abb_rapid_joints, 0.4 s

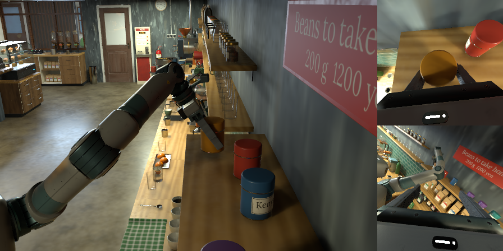R joints 103 38 -19 122 -69 72 12, 339 -75 180, 21 96 -17, 92 -14 36, 128. L joints 129 4 63 85 77 90 -50, 425 711 56, 35 44 -83, 77 -63 -1, 76. Torso joints 945. Camera 1122 -72 476, -68 65 -33, 69 72 -1
T_ROB_R: MoveAbsJ [103.3,37.7,-19.3,121.5,-68.6,71.9,11.8], vmax, fine, tool0;
T_ROB_R: g_MoveTo 128.0;
T_ROB_L: MoveAbsJ [129.2,3.9,63.5,85.2,77.3,90.0,-50.4], vmax, fine, tool0;
T_ROB_L: g_MoveTo 76.2;
Set_torso [945.0];

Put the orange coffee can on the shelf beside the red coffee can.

T_ROB_R: MoveAbsJ [103.3,37.7,-19.3,121.6,-68.6,71.8,11.9], vmax, fine, tool0;
T_ROB_L: MoveAbsJ [126.6,-3.6,63.8,94.8,76.8,90.8,-54.4], vmax, fine, tool0;
T_ROB_L: g_MoveTo 66.2;
